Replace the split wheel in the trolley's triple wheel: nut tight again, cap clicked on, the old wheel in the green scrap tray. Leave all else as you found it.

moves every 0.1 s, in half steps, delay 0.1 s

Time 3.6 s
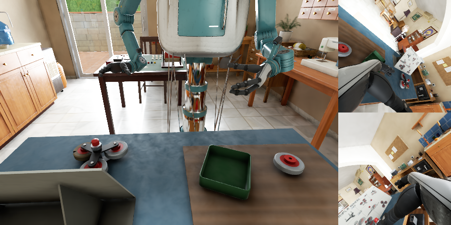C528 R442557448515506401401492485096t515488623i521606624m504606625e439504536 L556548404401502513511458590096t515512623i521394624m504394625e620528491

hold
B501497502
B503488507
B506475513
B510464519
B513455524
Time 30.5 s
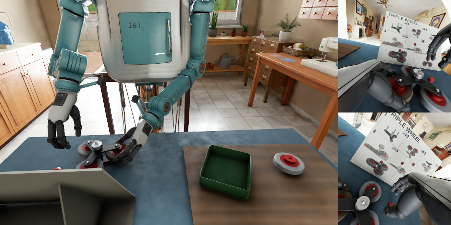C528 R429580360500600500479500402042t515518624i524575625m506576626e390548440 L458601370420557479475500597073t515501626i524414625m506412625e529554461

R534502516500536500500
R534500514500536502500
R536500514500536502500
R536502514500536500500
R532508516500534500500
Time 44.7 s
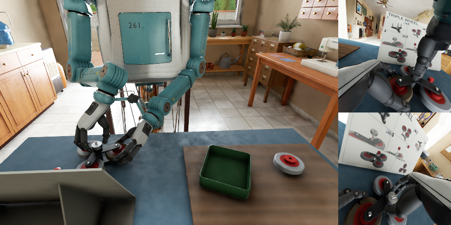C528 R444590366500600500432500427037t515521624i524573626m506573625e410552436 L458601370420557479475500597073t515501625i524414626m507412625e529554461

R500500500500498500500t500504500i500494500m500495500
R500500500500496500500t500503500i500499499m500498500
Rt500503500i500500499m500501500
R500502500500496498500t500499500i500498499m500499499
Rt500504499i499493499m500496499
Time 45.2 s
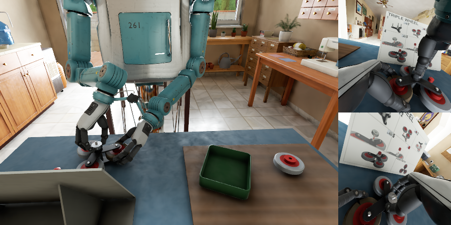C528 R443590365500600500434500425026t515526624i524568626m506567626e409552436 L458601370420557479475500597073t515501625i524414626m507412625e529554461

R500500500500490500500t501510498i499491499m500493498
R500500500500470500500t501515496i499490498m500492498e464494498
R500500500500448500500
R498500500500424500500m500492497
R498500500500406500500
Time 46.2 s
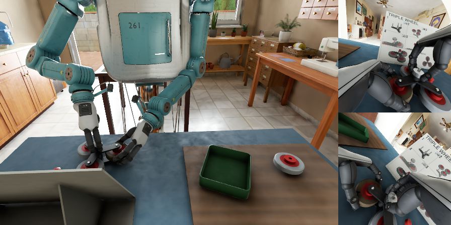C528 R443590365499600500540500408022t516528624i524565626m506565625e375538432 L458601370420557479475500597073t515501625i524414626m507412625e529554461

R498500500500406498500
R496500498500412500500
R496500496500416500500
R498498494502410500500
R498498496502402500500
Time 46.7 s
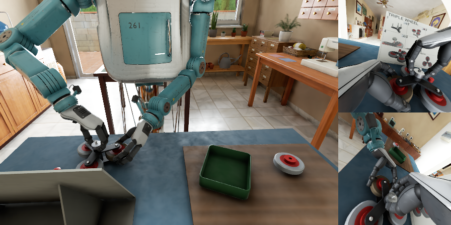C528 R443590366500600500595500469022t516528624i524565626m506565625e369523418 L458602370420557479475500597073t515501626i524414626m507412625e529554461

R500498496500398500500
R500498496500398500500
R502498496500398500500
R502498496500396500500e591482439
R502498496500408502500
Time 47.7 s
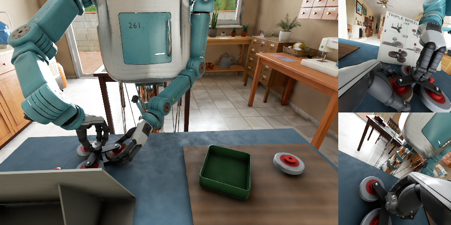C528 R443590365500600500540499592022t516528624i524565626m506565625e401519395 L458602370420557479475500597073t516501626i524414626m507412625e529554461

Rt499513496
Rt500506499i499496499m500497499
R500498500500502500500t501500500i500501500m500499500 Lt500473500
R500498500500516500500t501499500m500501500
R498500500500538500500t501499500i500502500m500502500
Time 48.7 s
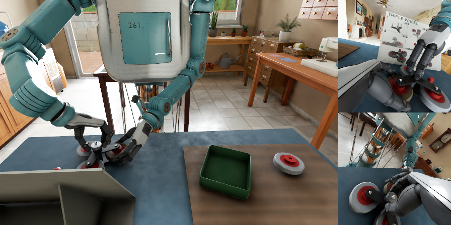C528 R443590364499600500581501558030t516524624i525569626m506569626e385522403 L458602370420557479475500597073t516501626i524414626m507412625e529554461

R500500502500604498500t499499500m500501500
R500500502500600498500e449512560
R502498502500592498500e469524558
R502500502500588498500
R502500502498588500500
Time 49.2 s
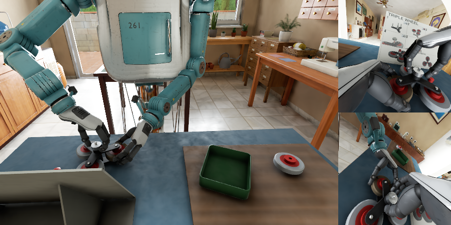C528 R443590365499600501593501462037t515521624i524573625m506573625e370525419 L458602370420557479475500597073t516501626i524414626m507412625e529554461

R502500502498592500500
R502500500498598500500
R502500500500602500500
R500500500500604502500
R500502500500606502500
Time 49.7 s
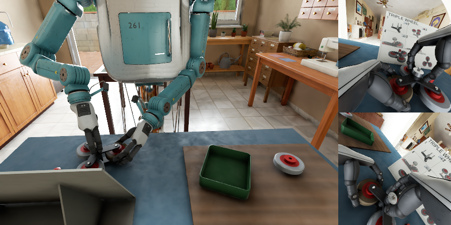C528 R443590365501600501531500405037t515521624i524573625m506573625e377539432 L458602370420557479475500597073t515501626i524414626m507412625e529554461

R502502502500604502500
R502502504500600502500
R502500504500584504500
R504500502502564504500 Lt499474500
R504500502502536502500
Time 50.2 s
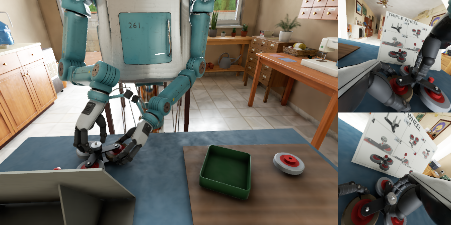C528 R443590365501600499445500417037t515521624i524573625m506573625e404551437 L458602370420557479475500597073t515501626i524414626m507412625e529554461

hold
hold
hold
R502502500500500500500
hold
Rt500505500i500496500m500495500
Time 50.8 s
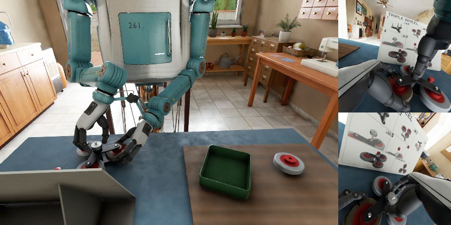C528 R443590365500600500432500427037t515521624i524573625m506573625e410552436 L458601370420557479475500597073t515501625i524414626m507412625e529554461

R500500500500498500500
Rm500495500
R500500500500496500500t500504500i500497500m500495500
Ri500497500m500495500
R500500500500496500500t500503500i500497500m500495500 Lt501473501
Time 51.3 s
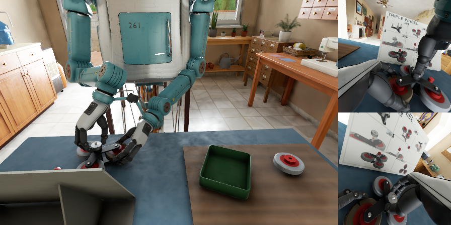C528 R443590365500600500433500425027t515526624i523569625m506567625e409552436 L458601370420557479475500597073t515501625i524414626m507412625e529554461

Rt500498500i500497500m500501500
R502500500500498500500i500496500
R502500500500486500500t500504499i500501500m500497499
R500500500500464500500t501510498i500498499m500493498
R500500502500438500500t501515496i499495498m500491497e428486503
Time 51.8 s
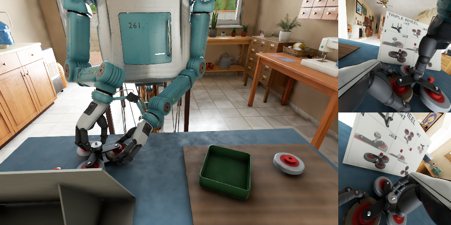C528 R443590365500600500441500420025t515526624i524567625m506566625e407552436 L458601370420557479475500597073t515501626i524414626m507412625e529554461

R500500500500416500500t500510498i499495499m500494498
R498500500500404500500t500510498m500494498
R498498500500398498500t500511498i499494499m500493498
R498500500500398498500t500513496m500492497e398434469
R500500500500398498500t500513496i499493498
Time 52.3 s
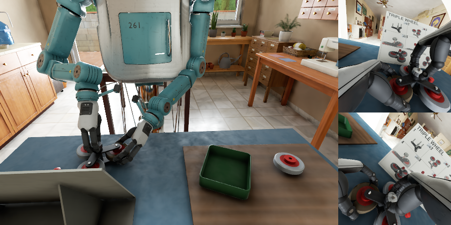C528 R443590365500600500518500402022t516529624i523567625m507565625e384544435 L458601370420557479475500597073t515501626i524414626m507412625e529554461

R500500500502400498500m499491497
R498500500502404498500
R498500500502406498500
R496500498500410500500
R496498496500412500500
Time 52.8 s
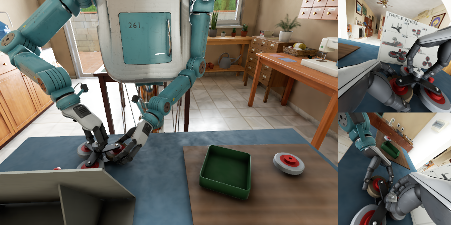C528 R443590365500600500588501453022t516529624i523567625m506564625e369526422 L458601370420557479475500597073t515501626i524414626m507412625e529554461

R498498496500406500500
R500498496500400498500
R502498496502396500500
R502498496502396500500t498513497
R502498496500396500500
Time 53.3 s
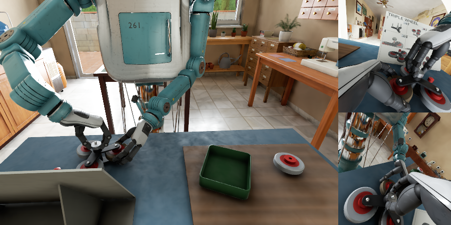C528 R443590365500600500592500539022t516529624i523567625m506564625e379523408 L458601370420557479475500597073t515501626i524414626m507412625e529554461

R502498498500400500500
R502498498500416502500
R502498498500436502500e558478465
R500498498500464502500
hold
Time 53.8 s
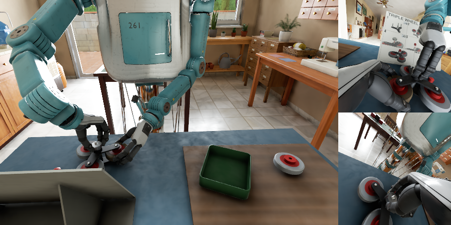C528 R443590364501600500542500591022t515529624i523567625m506565626e399519395 L458601370420557479475500597073t515501626i524414626m507412625e529554461

hold
Rt499510497i500495499m500494497
R500498500500506500500t500503499i500498500m500498499
R500498500500524500500t500499500i500501500m500501500
R500498500500548500500t500499500i500501500m500501500
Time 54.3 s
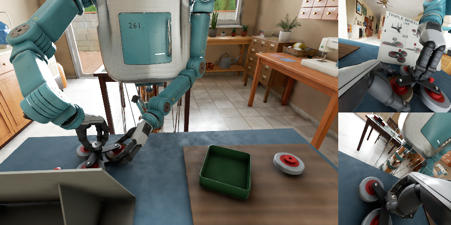C528 R443590364500600500542500591023t515528624i523567625m506565626e400519395 L458601370420557479475500597073t515501626i524414626m507412625e529554461

R498500500500574500500t501498500i500502500m500502500
R498502500500594500500t501498500i500503500m500502500e416510545
R498500502500602500500t501494500i500506500m500507500
R498500502500602500500m500507499
R500500502500600498500m500505499
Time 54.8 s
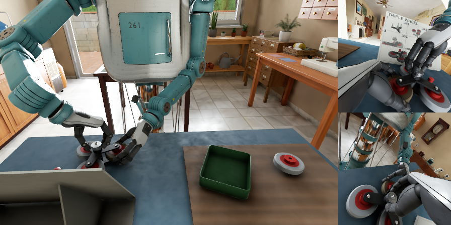C528 R443590364499600500590501544030t515525624i523571625m506569626e383521404 L458601370420557479475500597073t515501626i524414626m507412625e529554461

R500500502500596498500i501500500m501501500
R502500504500592498500i500498500e456510554
R502502504500588498500e473526556
R502500502500588498500i500499500m500499500
R502500502500590498500
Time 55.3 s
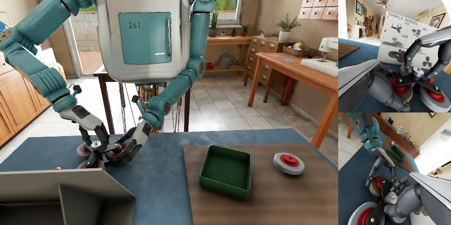C528 R443590365499600501588501452037t515521624i524573625m507574626e369523418 L458601370420557479475500597073t515501626i524414626m507412625e529554461

R502500502498594500500
R502500500498598500500
R502500500500602500500
R502502500500604502500
R502502500500606502500
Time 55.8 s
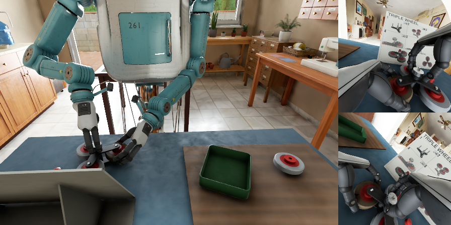C528 R443590365501600501518500402037t515521624i524572625m507573626e377538431 L458601370420557479475500597073t515501626i524414626m507412625e529554461

R502502502500606502500
R502502502500598502500 Lt502473501m499513499
R502502504502580502500
R502502504502558502500
R502502502502530504500
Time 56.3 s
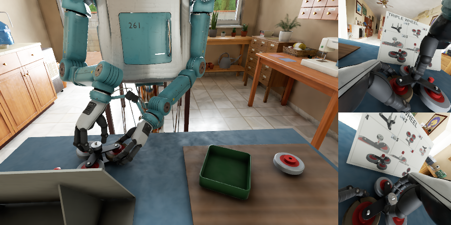C528 R443590365502600499443500418037t515521624i524572625m507573626e403551435 L458601370420557479475500597073t515501626i524414626m506412625e529554461

hold
hold
R500500500500500500500
Rt500503500i500497500m500496500
R500500500500498500500t500505500i500496500m500494500
Ri500495500
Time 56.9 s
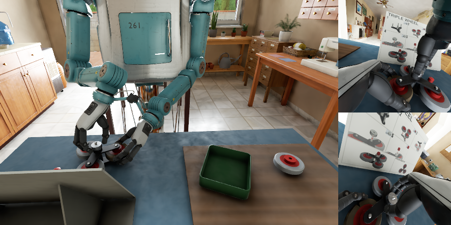C528 R443590365500600500432500427034t515522624i524571625m507571626e408551434 L458601370420557479475500597073t516501626i524414626m506412626e529554461

R500500502500496500500t500504500i500495500m500494500
Rt500504500i500496500m500494500
R500500500500496500500i500495500m500497500 Lt500474500
Ri499499500m500498499
R502502502500498500500t500509498i499496499m500495498
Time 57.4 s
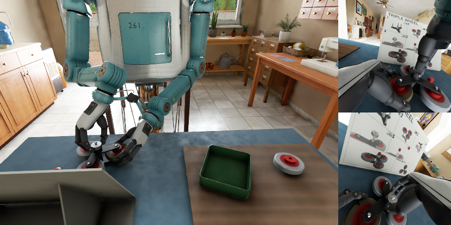C528 R443590365500600500434500425025t515526625i524566626m507566626e407551435 L458601370420557479475500597073t516501626i524414626m506412626e529554461

R502502502500490500500t501515496i499494498m499493497
R500500502500470500500i499493498m499492497
R498500500500448500500t501515496i499491498m499490497e436486503
R498500500500422500500
R498500500502406498500t500515496
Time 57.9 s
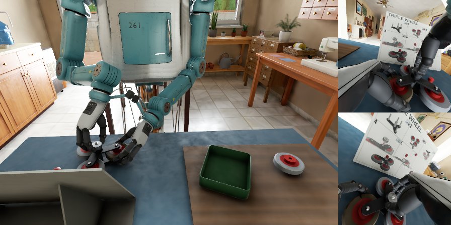C528 R443590365500600500452499412022t516528624i524566625m506565625e400550435 L458601370420557479475500597073t515501625i524414626m506412626e529554461

R500500500502400498500m500492497
R500500500500398498500e400438473
R500500502500396498500
R498500502502398498500
R498500500502400498500
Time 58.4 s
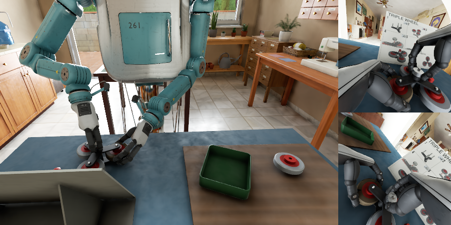C528 R443590365500600500540500408022t516527624i524566626m506564626e375537430 L458601370420557479475500597073t515501625i524414626m506412626e529554461

R498500498500402498500
R498500498500408500500
R496500496500414500500
R496500496500410500500
R498500496500404500500t498515496
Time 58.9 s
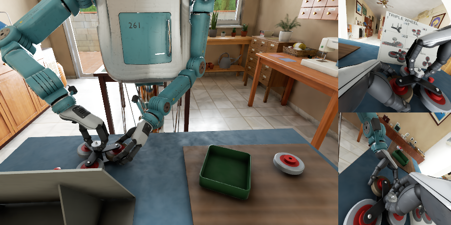C528 R443590365499600500598501479022t516528624i524566626m506564626e369522416 L458601370420557479475500597073t515501625i524414626m506412626e529554461

R500500496502398500500
R500500496502396500500
R502500496500396500500
R502498496500398500500
R500498498500410502500e582480451
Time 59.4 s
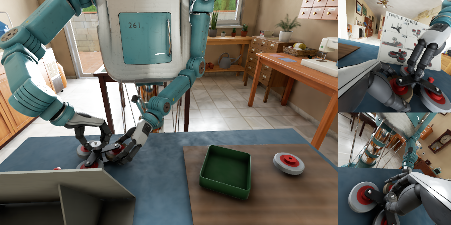C528 R443590365501600500576500565022t515528624i524566626m506564626e386521402 L458601370420557479475500597073t515501625i524414626m506412626e529554461

R500498498500428502500
R500498498500456502500 Lt499473501m500512498
R500498498500482502500
hold
hold
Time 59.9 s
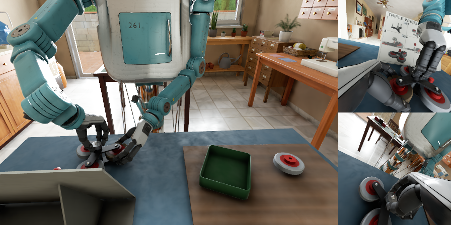C528 R443590365500600500540500592022t514528624i524566626m506564626e400518395 L458601370420557479475500597073t515501626i524414626m506412626e529554461

Rt500509498i499494498m500495498
R498500498500506500500t500502500i500499500m500499500
R498500498500526500500t500499500i500501500m500501500
R498498498500548500500t500499500i500501500m500501500
R498500500500574500500t500498500i500502500m500501500
R498500500500594500500t501498500i500502500m500501500e412510547
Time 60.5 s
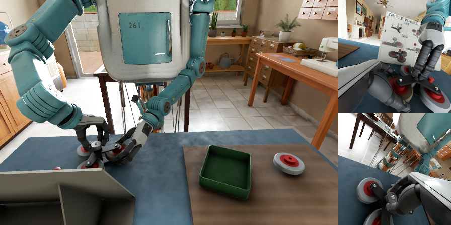C528 R443590364500600500551500586025t514527624i524567626m506566626e396519397 L458601370420557479475500597073t515501626i524414626m506412626e529554461

R498500500500604500500t501494500i500506500m500507499
R498498500500604500500t501495500i499506499m500507498
R500498502500602498500
R500498502500598498500i500501500m501501500
R500498504500592498500i500499500e454510554
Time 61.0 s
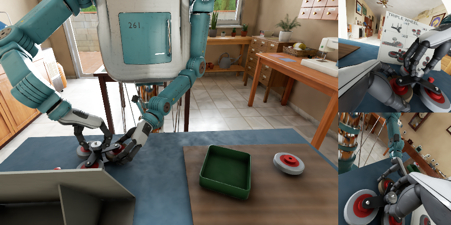C528 R443590364499600500600501508038t515521624i524574625m506574625e375521410 L458601370420557479475500597073t515501626i524414626m506412625e529554461

R502498504500588498500e473524556
R502500504500588498500m500499500
R502500502498590498500
R502498502498594500500
R502498500498600500500 Lt501473500
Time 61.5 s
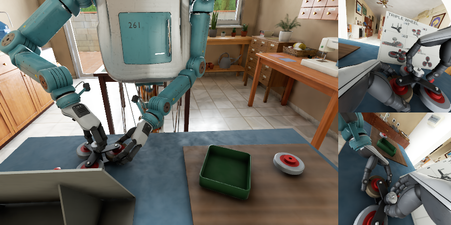C528 R443590365500600501574501432037t515521624i524573625m507573625e369527424 L458601370420557479475500597073t515501626i524414626m506412625e529554461

R502500498498602500500
R502500500500604502500
R502500502500604502500
R502500502500604502500
R504500502500598502500
